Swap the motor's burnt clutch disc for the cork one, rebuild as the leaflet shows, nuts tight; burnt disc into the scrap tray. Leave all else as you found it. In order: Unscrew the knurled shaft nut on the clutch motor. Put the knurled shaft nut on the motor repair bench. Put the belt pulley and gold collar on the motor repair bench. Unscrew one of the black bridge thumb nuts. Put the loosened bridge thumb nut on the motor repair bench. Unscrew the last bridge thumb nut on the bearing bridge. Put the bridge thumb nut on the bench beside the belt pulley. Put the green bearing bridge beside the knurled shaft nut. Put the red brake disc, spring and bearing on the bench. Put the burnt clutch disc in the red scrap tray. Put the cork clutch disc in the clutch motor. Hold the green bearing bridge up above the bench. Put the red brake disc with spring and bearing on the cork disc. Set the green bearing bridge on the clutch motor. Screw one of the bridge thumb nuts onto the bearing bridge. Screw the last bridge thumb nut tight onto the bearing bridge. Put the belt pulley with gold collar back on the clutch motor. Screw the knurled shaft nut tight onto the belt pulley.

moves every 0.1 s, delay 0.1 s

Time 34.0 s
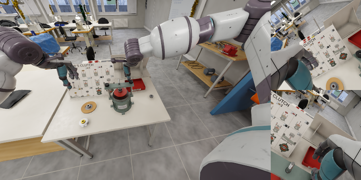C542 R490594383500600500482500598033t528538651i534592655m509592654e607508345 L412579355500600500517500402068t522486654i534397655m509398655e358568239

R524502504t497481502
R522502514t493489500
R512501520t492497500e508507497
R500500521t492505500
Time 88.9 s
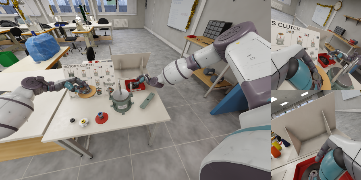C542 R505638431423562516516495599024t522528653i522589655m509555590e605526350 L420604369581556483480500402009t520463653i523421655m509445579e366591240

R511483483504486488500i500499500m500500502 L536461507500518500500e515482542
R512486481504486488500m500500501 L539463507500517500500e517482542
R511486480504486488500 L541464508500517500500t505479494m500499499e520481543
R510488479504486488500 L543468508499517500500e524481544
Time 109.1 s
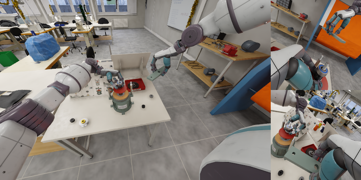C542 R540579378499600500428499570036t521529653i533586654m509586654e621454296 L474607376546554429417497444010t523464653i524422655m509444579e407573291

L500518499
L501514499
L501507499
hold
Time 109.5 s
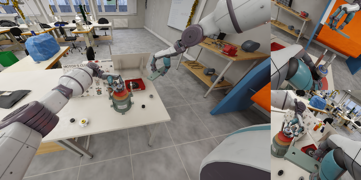C542 R540579378499600500428499570036t521529653i533586654m509586654e621454296 L474615376545554429417496444010t523464653i524422655m509444579e410576291

hold
hold
R489498499500503500500 Lt503483495i502516495
R479496498500506500500 Lt501494499i501505499
R477496498500505499500 L500499499t500499500i500499500
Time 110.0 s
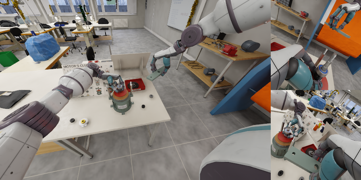C542 R537579378499600500430499572036t521529653i533585654m509586654e611449297 L473615376545554429417496444011t523465653i524423655m509444579e409577292

R482497498500504499500e470485503 Lt501500500
R487498498500504500500e483493503 Lt500501500i500500499
R488498497500503501500e492498503 L502500500500500501500i500501500
R488498497500503501500e498501503 Lt500503500i500498500
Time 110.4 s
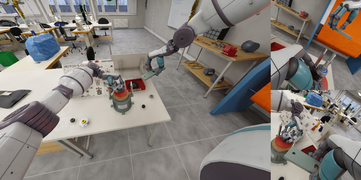C542 R530578378500600500435500576036t521529653i533585654m509586654e602445298 L474615376545554429417496444014t523466653i524420654m509444579e410577292

R486497498500504501500e499502503 Lt500506500i499493500m500501504
R483497499500504500500e498503505 Lt499508500i498490500m500502508
R473498498499507500500e509514514 Lt499505500m500502509
R461497497500511500500e519528526 L500499500t499501500i498493500m500500509
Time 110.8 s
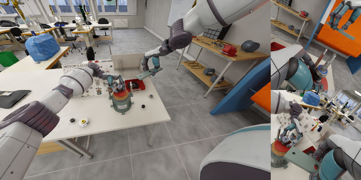C542 R524577377500600500439500579036t521529653i533585654m509586654e602445300 L474615376545554429417496445021t522472653i523415654m509445582e410576292

R454496497500513500500e516534535 L497495506
R451495497500513501500e503533538 L493488513m500500503
R449497496500513501500e489529539 L489481517501499501500t500499500i500501500m500500502
R448498496500513500500e478527540 L486480517501497502500i500503500
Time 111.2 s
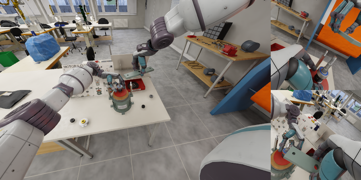C542 R503576375500600500456500590036t521529653i533585654m509586654e604460317 L472611379545554429417496444025t522473653i522409655m509446591e413572295

R448499495500513500500e470526540 L477478515503494506500
R450502495500513501500e465525538 L468479510504490510500i500502500
R456507496500512501500e465526535 L461483500506488511500
R464511496500510500500e469527531 L458491491506487511500e439489465
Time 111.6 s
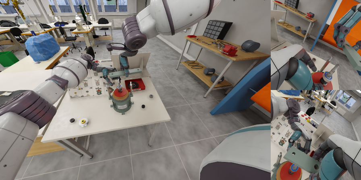C542 R482576374500600500474500597036t521529653i533585654m509586654e589470333 L461603385546562436424490435023t522472653i522411655m509446592e402564291

R478515497501506500500e482529525 L457497484506487512500e439491458
R491517499501503501500e495528520 L460500480506487512500e442492455
R500513500500501501500e501520512 L463503477506487511500e447492452
L464504475506487511500
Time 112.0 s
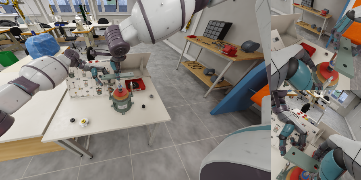C542 R474583373500600500483500599036t521529653i533585654m509586654e585481342 L444603379545575451440484422023t522472653i522412655m509446592e379560273

L463505474506487512500
L463508473506487512500
L464509473506487511500e465488453
L466509473506487511500e469486454
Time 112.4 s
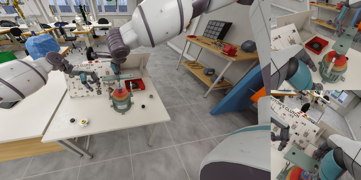C542 R474584373499600500482500598036t521529653i533585654m509586654e585482342 L428606369539586466459483410023t522472653i522412655m509446592e362556253

L467509473505487512500e474486456
L468510472505488512500e478488457
L468511472506488512500e480490456
L468511472506487512500e483491458
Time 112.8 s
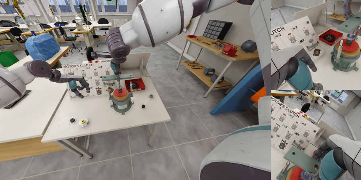C542 R474583373499600500482500598036t521529653i533585654m509586654e585482342 L413611358528594480480485403023t522472653i522412655m509446592e351551234

L468512471505487511500e486493460
L469513471505488512500e488495460
L470513471506488512500e490497461
L471513472506488512500
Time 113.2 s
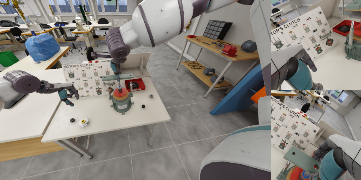C542 R474583373499600500482500598036t521529653i533585654m509586654e586481342 L399616346514599492500492400023t522472653i522412655m509446592e346549216

L474512475505489511500
L478511478503490509500
L486507486502494506500
hold
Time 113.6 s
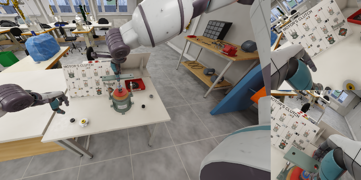C542 R474583373499600500482500598036t521529653i533585654m509586654e585481342 L388621336501600500517500401023t522472653i522412655m509446592e344550205

hold
hold
hold
Rt503521495
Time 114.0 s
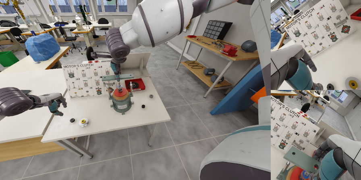C542 R474583373499600500482500598036t521529653i533585654m509586654e585481342 L388621336499600500517500401023t522472653i522412655m509446592e344550205

hold
L500501499
hold
hold
